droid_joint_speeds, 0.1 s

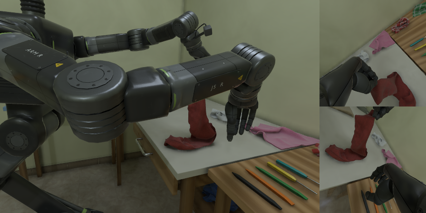R joints 72 39 -53 66 88 -74 -40, 608 -240 937, 0 0 -100, 53 85 0, 37, tips 15 21 124, 21 73 125, 4 73 125, -12 73 122, -28 75 109. L joints 102 5 -87 66 64 -90 79, 600 -13 1050, -6 -2 -100, -95 -32 6, 0, tips 14 -38 123, 21 -47 124, 3 -47 125, -13 -47 122, -27 -49 109. Torso joints 281. Base. Camera 335 -689 1139, 14 96 -26, 99 -13 4

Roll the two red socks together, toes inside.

[0.00, 0.00, 0.00, 0.00, 0.00, 0.00, 0.00, 0.61, 0.000, 0.000, 0.000, 0.000, 0.000, 0.000, 0.000, 0.000, 0.000, 0.000, 0.000, 0.000, 0.000, 0.000, 0.000, 0.10, 0.14, -0.01, 0.15, -0.13, 0.07, -0.10, 1.00, 0.000, 0.000, 0.000, 0.000, 0.000, 0.000, 0.000, 0.000, 0.000, 0.000, 0.000, 0.000, 0.000, 0.000, 0.000, 0.000, 0.000, 0.000, 0.00]
